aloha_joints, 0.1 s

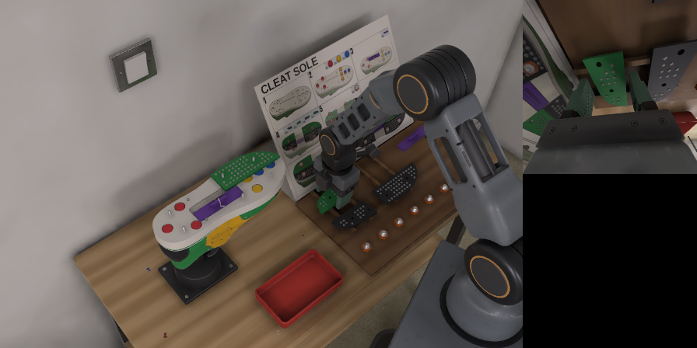R joints 24 43 111 0 27 -95, 446 -173 34, 0 0 -100, -94 33 0, 56. Torso joints 516. Camera 141 633 1118, 34 -54 -77, -85 -52 -1
[0.421, 0.745, 1.929, 0.004, 0.465, -1.661, 0.60, 0.516]

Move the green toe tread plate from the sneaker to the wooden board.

[0.414, 0.658, 1.937, 0.003, 0.542, -1.654, 0.60, 0.516]
